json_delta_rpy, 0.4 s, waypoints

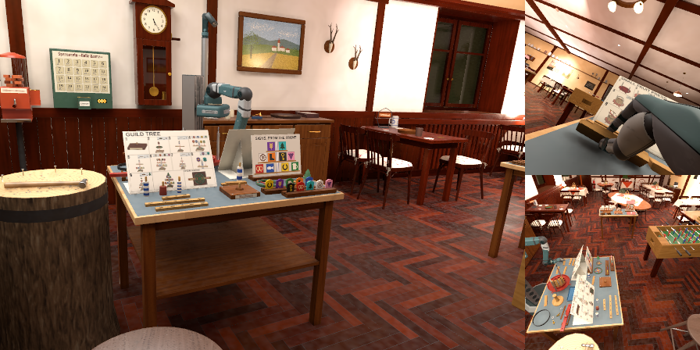R 442 -291 797, 66 -34 -67, 39 -61 69, 3, tips 16 33 124, 16 56 126, 7 45 63. Base. Camera 722 -2749 1311, -10 96 -25, 99 11 5

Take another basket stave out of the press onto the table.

{"arm": {"position": {"x": 0.0, "y": 0.0, "z": 0.2}, "grip": 0.13, "thumb": {"thumb_x": -0.1, "thumb_y": -8.5, "thumb_z": 0.1}, "index": {"index_x": -1.0, "index_y": 9.6, "index_z": -0.3}, "middle": {"middle_x": 0.0, "middle_y": 0.5, "middle_z": 1.5}}}
